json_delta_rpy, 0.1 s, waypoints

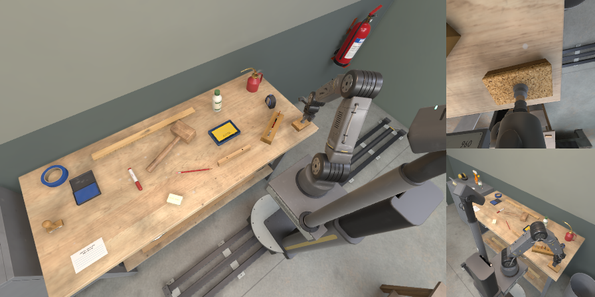R 359 -265 26, 0 0 -100, 1 -100 0, 40. Base. Camera 44 606 992, 38 -33 -86, -57 -82 6

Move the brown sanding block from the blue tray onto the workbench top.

{"arm": {"position": {"x": 0.0, "y": 0.0, "z": 14.5}, "rotation": {"roll": 0.1, "pitch": 0.1, "yaw": -0.5}}}
